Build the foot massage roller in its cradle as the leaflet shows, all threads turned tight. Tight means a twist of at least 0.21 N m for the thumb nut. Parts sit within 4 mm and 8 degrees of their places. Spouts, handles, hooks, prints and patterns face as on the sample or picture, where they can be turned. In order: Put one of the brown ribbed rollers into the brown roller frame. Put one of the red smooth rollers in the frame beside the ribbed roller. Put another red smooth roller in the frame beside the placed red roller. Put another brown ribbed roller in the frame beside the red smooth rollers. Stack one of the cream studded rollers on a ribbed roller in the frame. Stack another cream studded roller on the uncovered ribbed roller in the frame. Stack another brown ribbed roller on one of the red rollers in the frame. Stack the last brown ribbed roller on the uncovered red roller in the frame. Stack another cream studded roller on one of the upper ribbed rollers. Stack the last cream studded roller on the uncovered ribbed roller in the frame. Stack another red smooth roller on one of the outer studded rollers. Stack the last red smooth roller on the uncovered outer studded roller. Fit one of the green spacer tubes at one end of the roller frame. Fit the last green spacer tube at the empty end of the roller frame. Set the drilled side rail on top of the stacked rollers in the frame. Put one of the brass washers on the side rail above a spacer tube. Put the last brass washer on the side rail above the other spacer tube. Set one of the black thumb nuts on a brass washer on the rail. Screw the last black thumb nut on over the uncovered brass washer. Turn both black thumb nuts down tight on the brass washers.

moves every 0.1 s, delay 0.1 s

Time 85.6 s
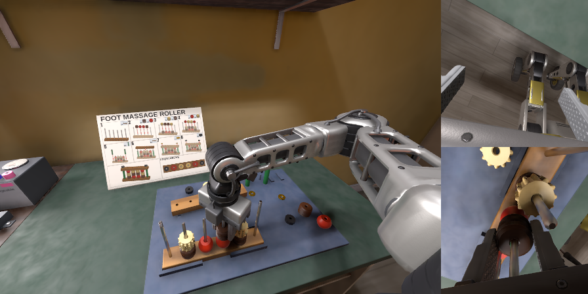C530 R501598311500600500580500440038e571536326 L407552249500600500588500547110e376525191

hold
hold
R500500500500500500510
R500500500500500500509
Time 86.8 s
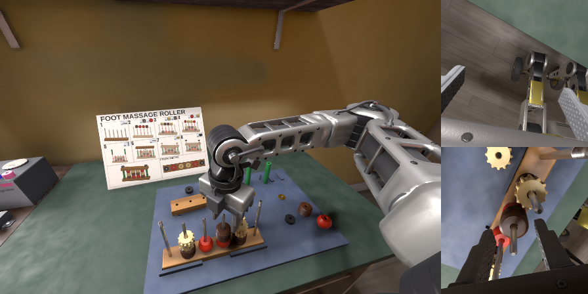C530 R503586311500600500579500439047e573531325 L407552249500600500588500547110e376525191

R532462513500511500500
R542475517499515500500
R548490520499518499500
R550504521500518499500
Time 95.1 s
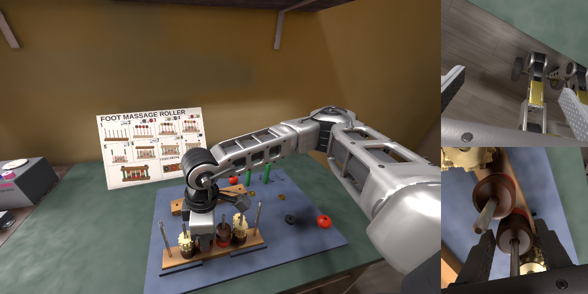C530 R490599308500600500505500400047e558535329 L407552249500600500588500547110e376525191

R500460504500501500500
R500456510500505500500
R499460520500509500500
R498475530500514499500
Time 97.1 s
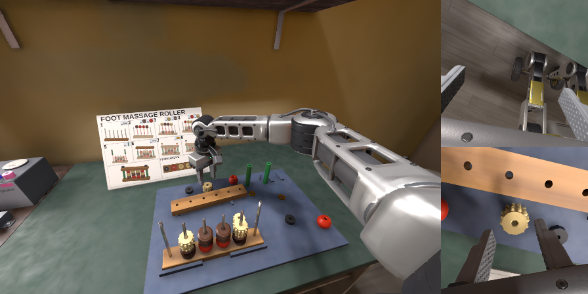C530 R488602364500600500427500432047e550537330 L407552249500600500588500547110e376525191

R500506500
R500513500
R500522500
R499526500
R500522499
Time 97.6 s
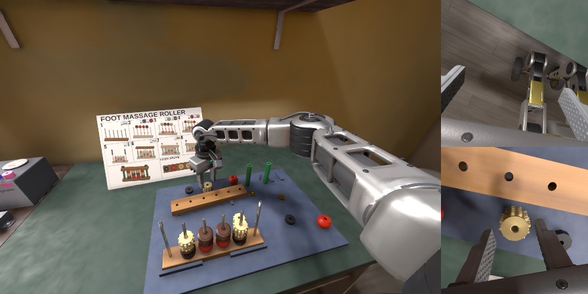C530 R488609364500600500427501432047e549541330 L407552249500600500588500547110e376525191

R500514500
R500506500
hold
hold
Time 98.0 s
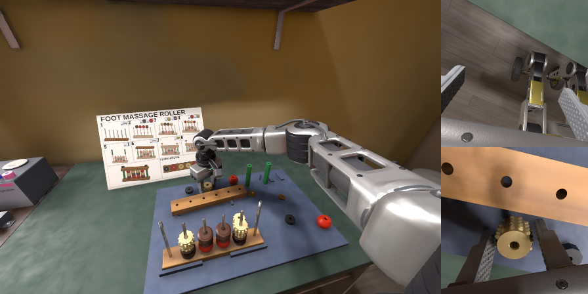C530 R488615364500600500427500432047e549543330 L407552249500600500588500547110e376525191

hold
R500500500499500500484
hold
R500500500500500500500
hold
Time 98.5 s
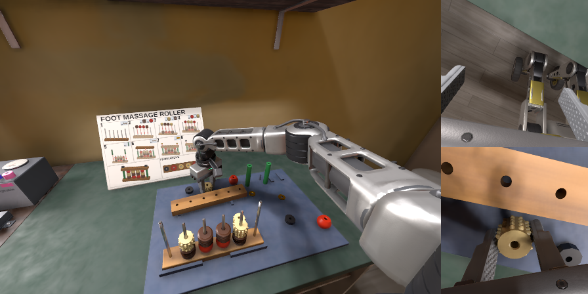C530 R487615364500600500427500432038e548543330 L407552249500600500588500547110e376525191

R500497500
R500491500500500500492
R501481497
R502469492
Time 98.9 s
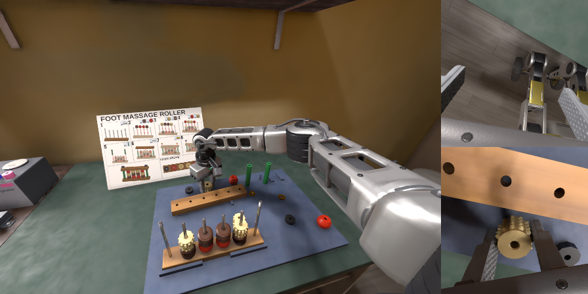C530 R487613364500600500427500432038e549542330 L407552249500600500588500547110e376525191

R504463482
R508465469
R511470460
R512472457
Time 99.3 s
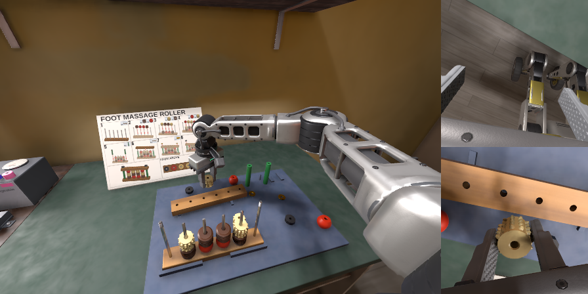C530 R489599356500600501427500432038e556535330 L407552249500600500588500547110e376525191

R512473456e522484495
R511473455
R511473455
R511473456
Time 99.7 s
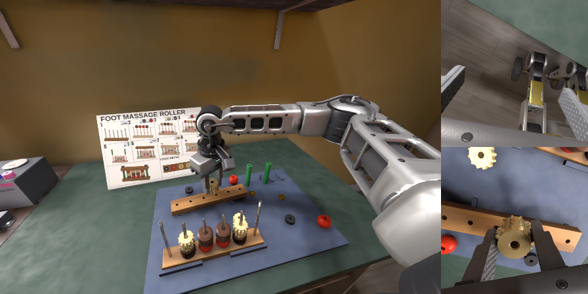C530 R494586337500600501427500432038e566529327 L407552249500600500588500547110e376525191

R512476457
R511479457
R509487464
R506498475
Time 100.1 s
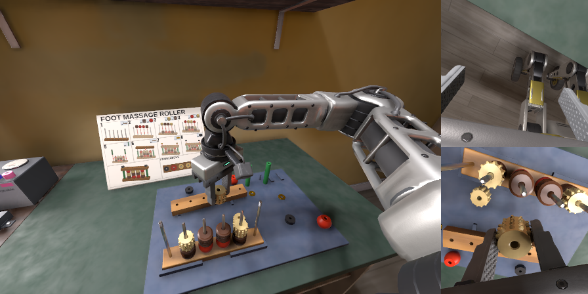C530 R499576318500600501427500432038e571524325 L407552249500600500588500547110e376525191

R503503486
R501502494
hold
hold
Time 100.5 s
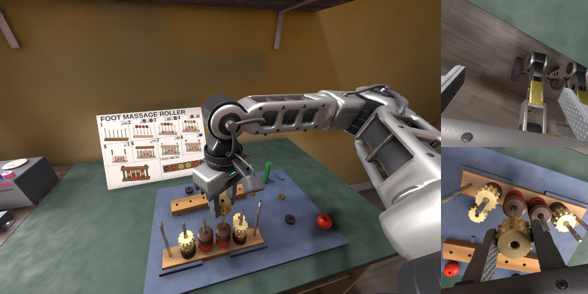C530 R501576311500600500427500432038e571524325 L407552249500600500588500547110e376525191

hold
R501505499
R502511498
R502516499
R501520500e501505500
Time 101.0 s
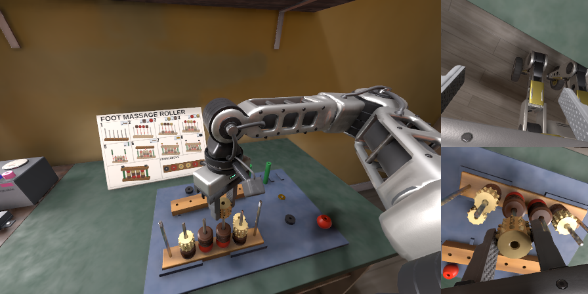C530 R501578311500600500427500432038e572525325 L407552249500600500588500547110e376525191

R500526500
R500529500
R500523500
R500514500
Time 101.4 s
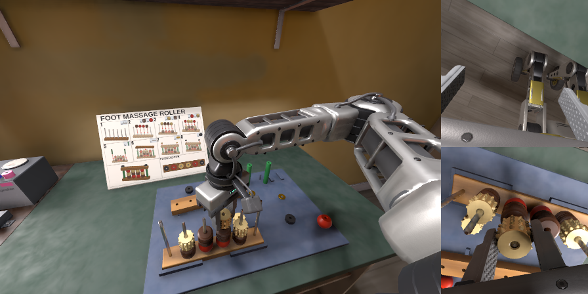C530 R501588311500600500427500432038e572528326 L407551249500600500588500547110e376524191

R500506500
R500502500
hold
hold
R500501500500500500510
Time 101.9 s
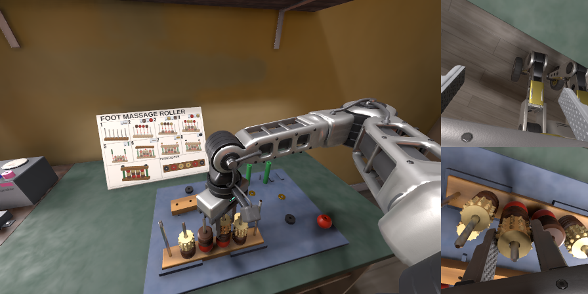C530 R501592311500600500427500432038e571530326 L407551249500600500588500547110e376524191

R500501500500500500508
hold
hold
R500496500
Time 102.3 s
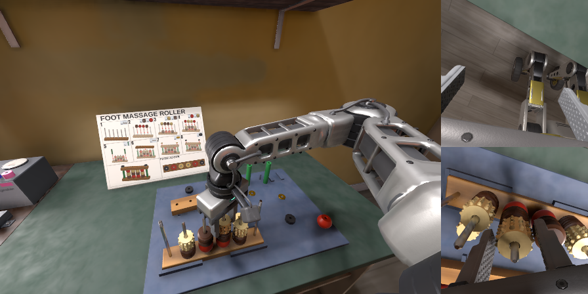C530 R501592311500600500427500432046e571530326 L407551249500600500588500547110e376524191

R500490500
R500480501
R502469502500501500500
R506467508500505500500
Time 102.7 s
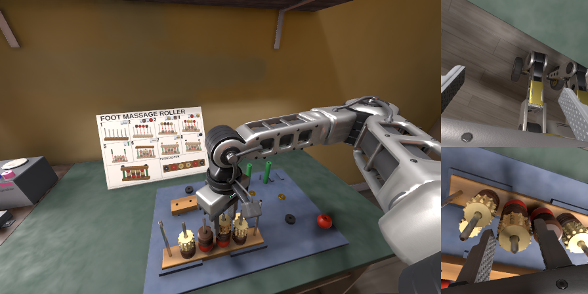C530 R501587311500600500427500432046e572528326 L407551249500600500588500547110e376524191

R511475516500510500500
R516491524500513500500
R519507528500515500500
R519522527500515500500e520508491
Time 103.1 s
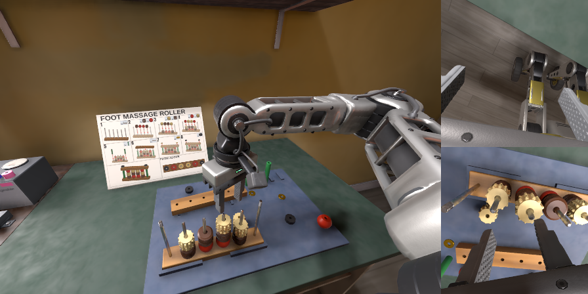C530 R506577317500600500419500441046e578525323 L407551249500600500588500547110e376524191

R516534522500513500500
R512541516500510500500
R508543511500506500500
R504535506501503500500
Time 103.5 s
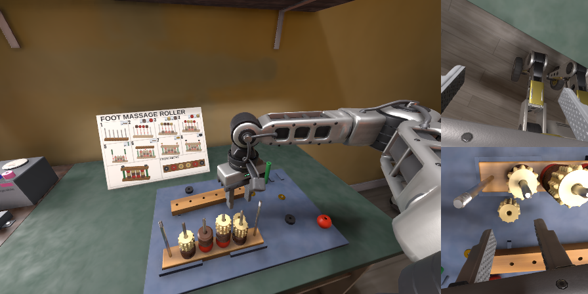C530 R513591327500600499409499458046e585531320 L407551249500600500588500547110e376525191

R502524502
R500513500
R500505500500500500500
hold
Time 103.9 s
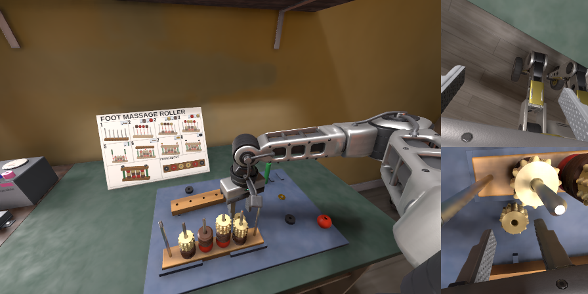C530 R514602328500600500408500461046e585535320 L407551249500600500588500547110e376525191

hold
R500506500500500500503
R500513500
R500521500
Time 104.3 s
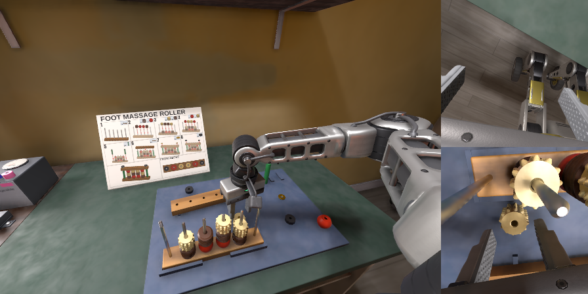C530 R514603328500600500408500461049e585535320 L407551249500600500588500547110e376525191

R500525500
R500522500
R500514500
hold
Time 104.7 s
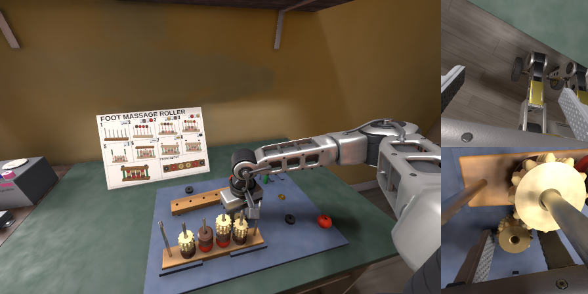C530 R514613328500600500408500461049e583539320 L407551249500600500588500547110e376525191

R500501500
R500500500
hold
R500500500500500500482
hold
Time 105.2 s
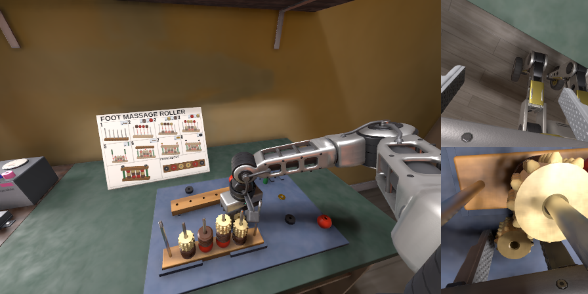C530 R514614328500600500408500461049e583540320 L407551249500600500588500547110e376525191

hold
hold
R500499500500500500493
R500494500500500500504
R500487500e501491500
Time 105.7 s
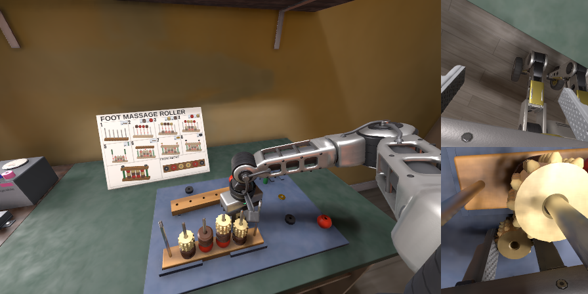C530 R514614328500600500408500461037e583540320 L407551249500600500588500547110e376525191

R500475500
R499463500
R498456498500498500500
R495453495500495500500
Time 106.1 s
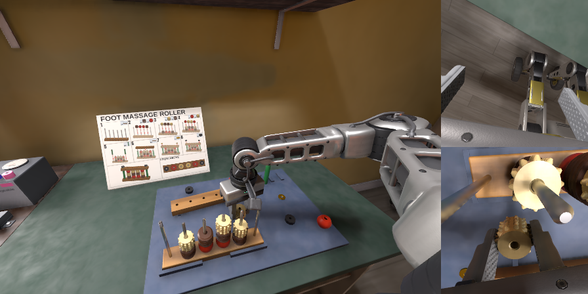C530 R514601328500600500408500461037e584535320 L407552249500600500588500547110e376525191

R489453491500491500500
R483457487499487499500
R480465484499484499500
R479473483500483500500e479483508
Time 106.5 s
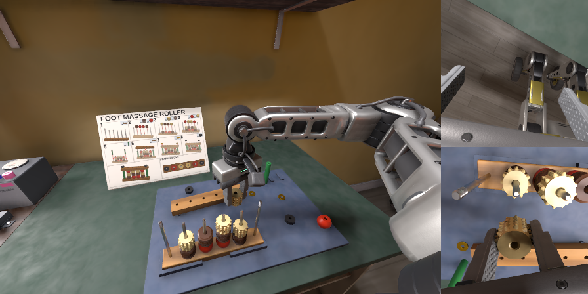C530 R508582324500600500415500447037e582529321 L407552249500600500588500547110e376525191

R479481483500483500500e478487508
R479487483500483500500e476492508
R478492482499483500500e476495508
R478495482500483500500e475494507
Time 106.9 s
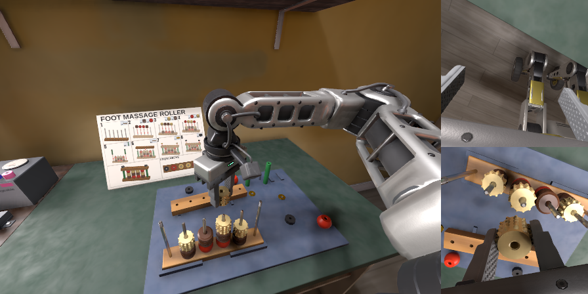C530 R499574316500600500432500427037e572523325 L407552249500600500588500547110e376525191

R480499484500484500500e477497506
R482503485500485500500e479499505
R486505489500489500500
R491506493500493501500
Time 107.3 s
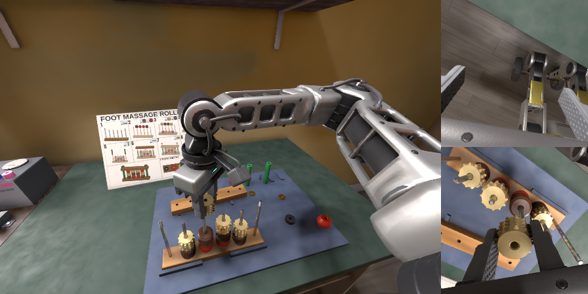C530 R491574309501600500451501413037e561522328 L407552249500600500588500547110e376525191

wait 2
R500500500
hold
R500501500
R501505500
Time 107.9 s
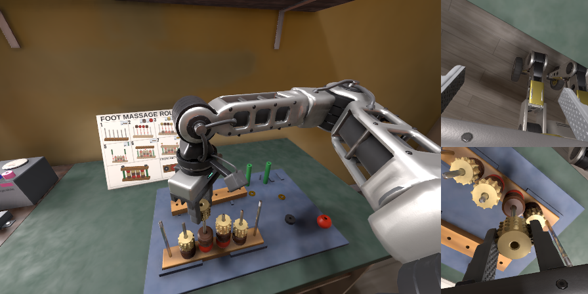C530 R489576308500600500454500411037e559522328 L407551249500600500588500547110e376525191

R503510499
R502516499
R501521500
R500526500
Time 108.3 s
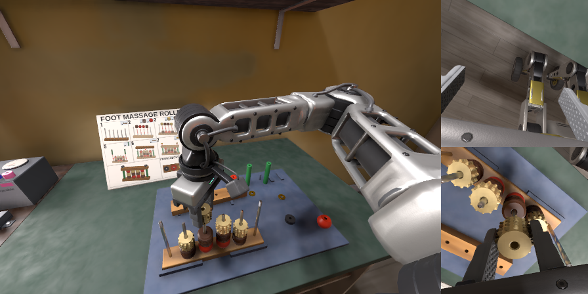C530 R490580308500600500454500411037e559524329 L407551249500600500588500547110e376525191

R500529500
R500523500
R500513500
R500506500500500500500
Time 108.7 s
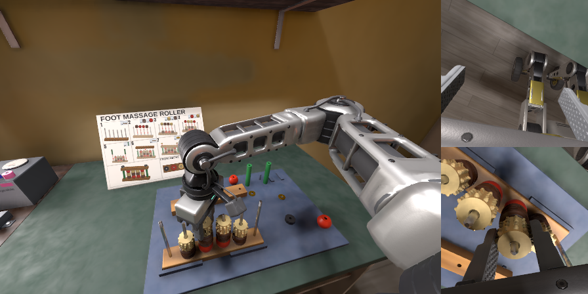C530 R490591308500600500454500411037e559530329 L407551249500600500588500547110e376525191

hold
hold
R500500500500500500510
hold
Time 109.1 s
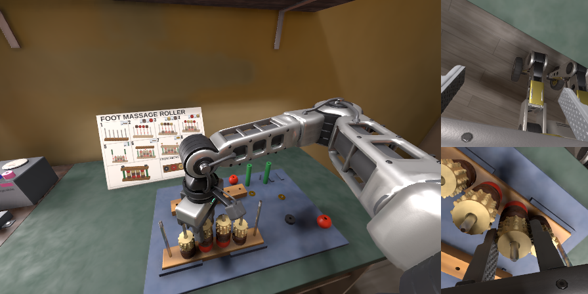C530 R490592308500600500454500411042e559531329 L407552249500600500588500547110e376525191

hold
hold
R500496500
R500488500
R504476501
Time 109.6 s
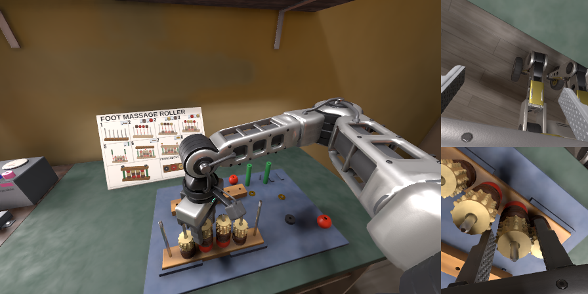C530 R490592308500600500454500411047e559531329 L407551249500600500588500547110e376525191

R511464503e515481496
R524463506e529482492
R538471509e544491487
R548481511e552499481
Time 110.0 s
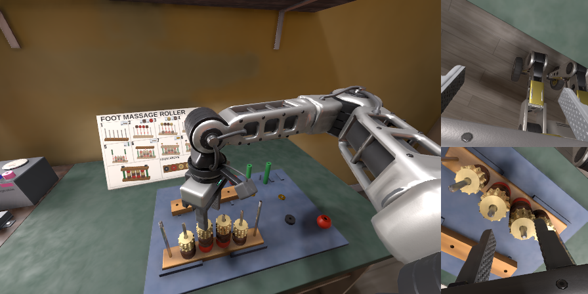C530 R495579310499600500454500411047e566524327 L407552249500600500588500547110e376525191

R552487511e555503475
R553492511
R554496512
R554503513
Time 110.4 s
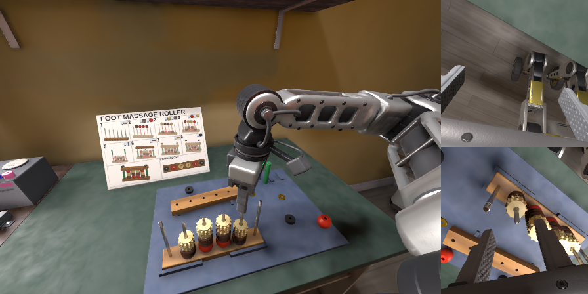C530 R517572314499600500454500411047e589525316 L407552249500600500588500547110e376525191

R552511512
R550519511
R549524511
R548526511
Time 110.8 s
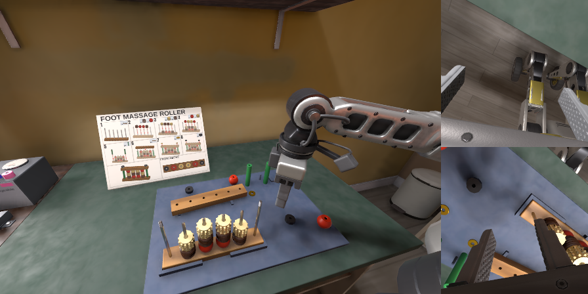C530 R540576319499600500454500411047e608533298 L407551249500600500588500547110e376525191

R547526511
R547526511e515509460
R547526511
R546526511
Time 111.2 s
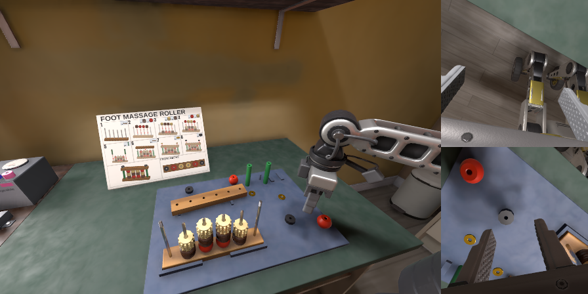C530 R561588323500600500454500411047e617537279 L407552249500600500588500547110e376525191

R543528509
R533525507
R520520505
R509512503
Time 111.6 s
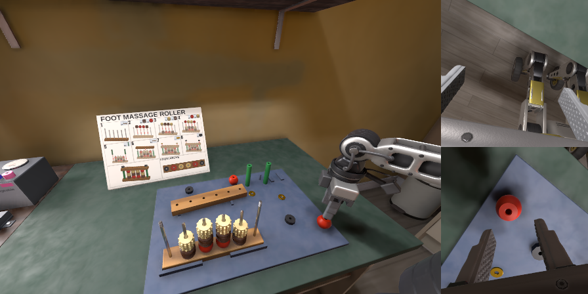C530 R578599327500600500454500411047e620537269 L407552249500600500588500547110e376525191

R503505501
hold
hold
hold
hold
